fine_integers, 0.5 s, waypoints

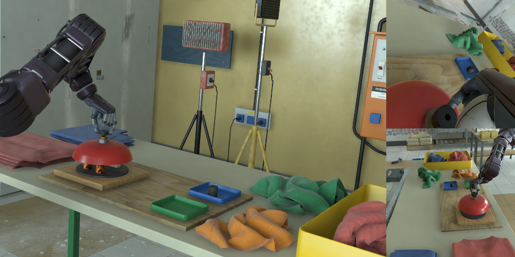R 538 -26 158, 0 0 -100, 44 -90 0, 16, tips 12 20 104, 12 59 105, 6 38 53, -8 36 47, -18 35 43. Base. Camera -644 -1062 505, 84 51 -20, 53 -84 7
53839,-2635,15847,30587,7043,33,1570,1227,2008,10377,1208,5854,10510,554,3821,5250,-806,3553,4719,-1823,3517,4254,0,0,0

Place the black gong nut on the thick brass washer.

53670,-2741,15847,24514,19693,23,2113,1128,1608,10377,1208,6154,10510,554,3721,5350,-817,3477,4778,-1770,3425,4347,-30,0,0
